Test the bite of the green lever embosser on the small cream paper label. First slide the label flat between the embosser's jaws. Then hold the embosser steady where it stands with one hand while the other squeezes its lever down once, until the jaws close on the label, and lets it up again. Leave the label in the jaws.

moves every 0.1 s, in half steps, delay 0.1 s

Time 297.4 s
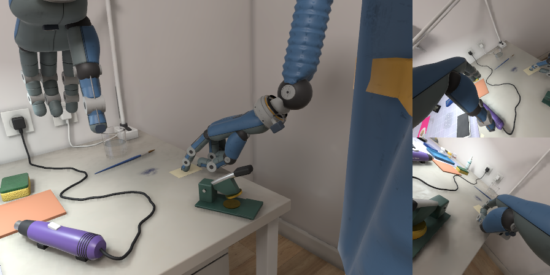C519 R504598454481598510413479544000t556624651i550676693m510564603r482560595e578437441 L440531390500600500562500421153t526517696i537333698m507332700r478331694e485368316

Ri501500501
Ri501499501
hold
hold
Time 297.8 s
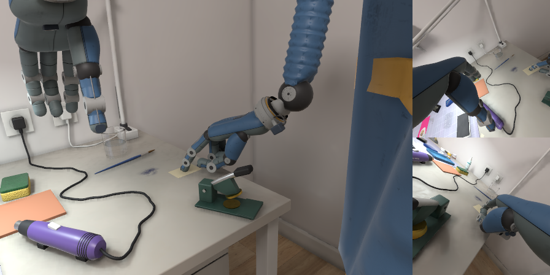C519 R504599454480598510413478544000t556624651i550677693m510564603r482560595e578438441 L440531390500600500562500421153t526517696i537333698m507332700r478331694e485368316

R508500500
R514502507
R527502515i500498501
R539502526
R549502532i499497501
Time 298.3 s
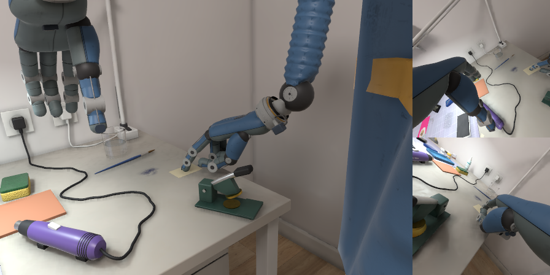C519 R505599455480598510413478544000t556624651i551677693m510564603r482560595e580438442 L440531390500600500562500421153t526517696i537333698m507332700r478331694e485368316

R552502536i499496502
R554502538i499495502
R554500538
R549500534
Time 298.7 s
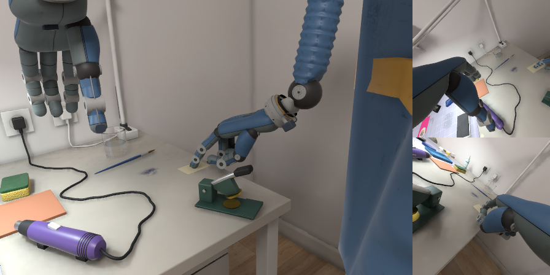C519 R512599460480597510413478544000t556624651i551678693m510564603r482560595e587438445 L440531390500600500562500421153t526517696i537333698m507332700r478331694e485368316

R539498526
R525478515i499495501
R516456509
R514436509i499497501
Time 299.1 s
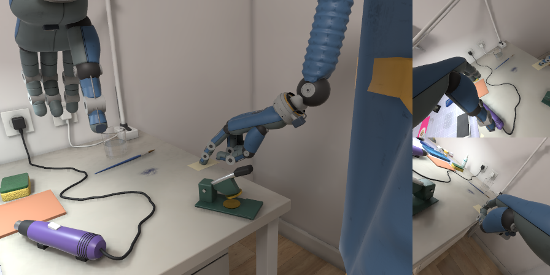C519 R519598465480597510413478544000t556624651i550673694m510564603r482560595e594436447 L440531390500600500562500421153t526517696i537333698m507332700r478331694e485369316

R518428511i500502500
R518444511i500503499
Ri500503499
hold
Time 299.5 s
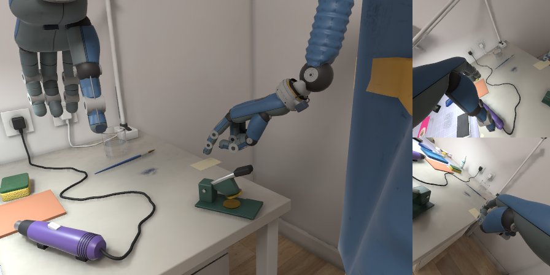C519 R521589466481598510413479544000t556624651i550674694m510564603r482560595e597428446 L440531390500600500562500421153t526517696i537333698m507332700r478331694e485368316

hold
hold
hold
L500496496
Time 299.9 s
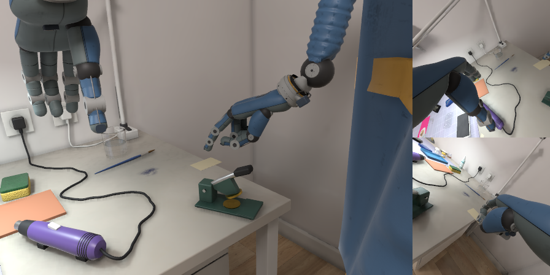C519 R521588467481598509413479544000t556624651i550676693m510564603r482560595e598427446 L440531390500600500562500421153t526517696i537333698m507332700r478331694e485368316

hold
Rt500497503i499500500
Rt498476524i493498502m500501503r500500501
Rt490431547i487495503m501502508r500501504
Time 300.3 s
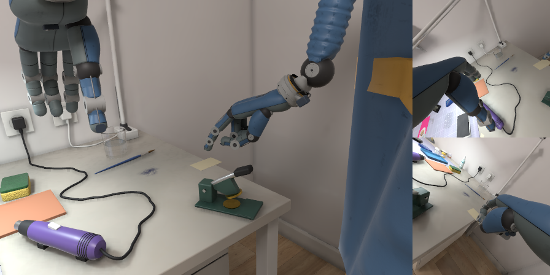C519 R522588467481598509413479544000t556622653i549676693m510564603r482560595e598427446 L440531390500600500562500421153t526517696i537333698m507332700r478331694e485368316

Rt481391544i485492504m501503512r500502507
Rt479398522i485493502m501502509r500502507
Rt481431500i490496501m500503508r500503507
Rt488463493m500503505r500503505
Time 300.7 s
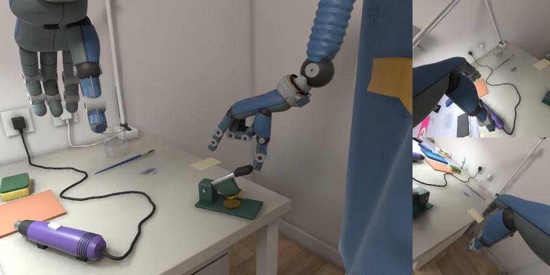C519 R522588467482598509413479544083t536508702i530668697m511567615r482562602e598427446 L440531390500600500562500421153t526517696i537333698m507332700r478331694e485368316

Rr500502503
hold
hold
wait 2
R496496502500504498500t499513502i499486503
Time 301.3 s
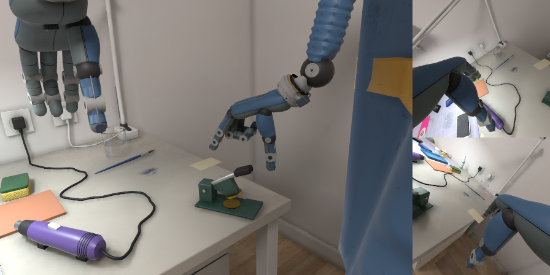C519 R522588467481598509413479544110t527483696i527667697m511570620r482565606e598427446 L440531390500600500562500421153t526517696i537333698m507332700r478331694e485368316

R490496508498508496500t499519502i499480503
R479496519496518494500t500517501i500483501
R471496529492526492500t500512500i500489500
R464496538492532490500t500512500i500490500
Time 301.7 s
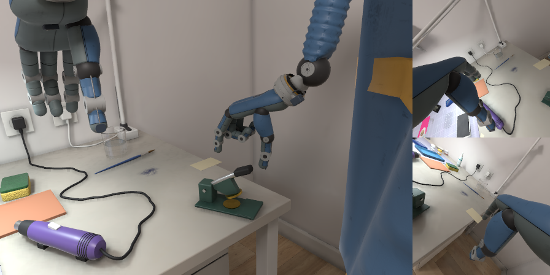C519 R520588469484598509415481549081t527502698i527647700m511570620r482565606e595426445 L440530390500600500562500421153t526517696i537333698m507332700r478331694e485368316

R460494542491536488500t500515500i500488500
R458494544491538486500t500513500i500489500
R458494544491538486500t500510500i500489500
R460498542493536486500t500509500i500488498
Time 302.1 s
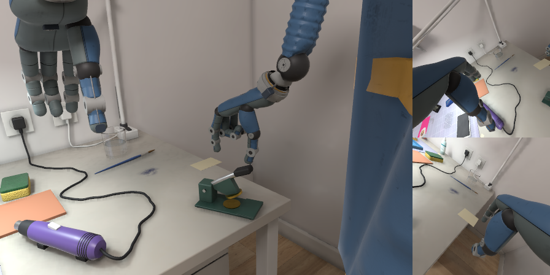C519 R515589476491600505425490565058t526518698i526633700m511570620r482565606e584424440 L440531390500600500562500421153t526517696i537333698m507332700r478331694e485368316

R462502538495534488500t500509496i501489493
R467512527498526492500t501509492i502489486
R475524515500518494500t502509486i501495491
R484534503t502504494i500500499
